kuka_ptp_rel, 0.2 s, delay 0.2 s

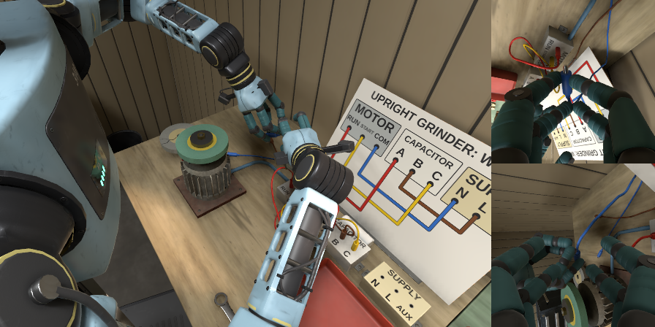R joints 24 15 -38 105 62 -57 137, 465 100 1018, 22 88 -42, 3 -43 -90, 60, tips 19 -39 131, 19 38 132, -19 23 131, -19 -23 131. L joints 76 69 -89 131 61 -56 -67, 454 164 996, 43 -30 -85, 68 72 9, 6, tips 18 3 129, 19 -19 136, -19 -7 130, -19 7 131. Torso joints 764. Base. Camera 216 -342 1453, 22 66 -72, 95 -33 -2

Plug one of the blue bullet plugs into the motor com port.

L: GRIP(3.5)
L: SET_thumb({thumb_x 2.2, thumb_y 11.5, thumb_z 2.4})
L: SET_middle({middle_x 0.0, middle_y -11.2, middle_z 3.2})
L: SET_ring({ring_x 0.0, ring_y 11.1, ring_z 2.7})
